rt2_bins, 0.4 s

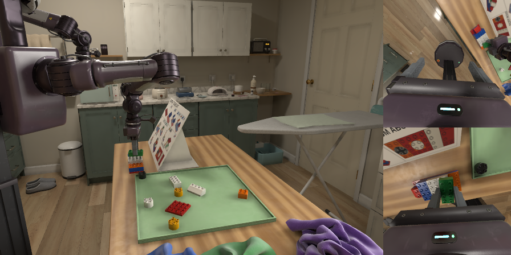R 383 -194 88, 0 0 -100, -82 -58 0, 30. L 370 66 370, 0 0 -100, 0 -100 0, 110. Base. Camera -440 -956 497, 84 48 -27, 49 -87 -1

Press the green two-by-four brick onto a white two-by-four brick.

0 146 150 118 129 127 158 205 128 128 128 128 128 128 0 128 128 128
